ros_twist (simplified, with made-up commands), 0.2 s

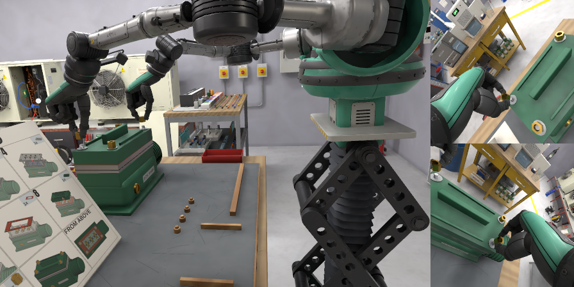R 578 -17 219, 0 0 -100, 100 -5 0, 4, tips 15 33 124, 16 60 125, 6 45 62, -10 43 56, -22 42 51. L 659 187 221, 1 -1 -100, -93 38 -1, 4, tips 15 -33 124, 16 -60 125, 7 -45 63, -10 -42 56, -22 -41 51. Base. Camera 213 852 374, 16 -95 -27, -99 -15 -6

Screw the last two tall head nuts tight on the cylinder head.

right_twist: {linear: {x: 0.000, y: 0.001, z: -0.033}, angular: {x: 0.00, y: 0.00, z: 0.00}}
right_gripper: {position: 0.000}
right_thumb: {thumb_x: 0.000, thumb_y: 0.000, thumb_z: 0.000}
right_index: {index_x: 0.000, index_y: 0.000, index_z: 0.000}
right_middle: {middle_x: 0.000, middle_y: 0.000, middle_z: 0.000}
right_ring: {ring_x: 0.000, ring_y: 0.000, ring_z: 0.000}
right_little: {little_x: 0.000, little_y: 0.000, little_z: 0.000}
left_twist: {linear: {x: 0.002, y: 0.001, z: -0.015}, angular: {x: 0.00, y: -0.02, z: 0.00}}
left_gripper: {position: 0.000}
left_thumb: {thumb_x: 0.000, thumb_y: 0.000, thumb_z: 0.000}
left_index: {index_x: 0.000, index_y: 0.000, index_z: 0.000}
left_middle: {middle_x: 0.000, middle_y: 0.000, middle_z: 0.000}
left_ring: {ring_x: 0.000, ring_y: 0.000, ring_z: 0.000}
left_little: {little_x: 0.000, little_y: 0.000, little_z: 0.000}
cmd_vel: {linear: {x: 0.000, y: 0.000}, angular: {z: 0.00}}
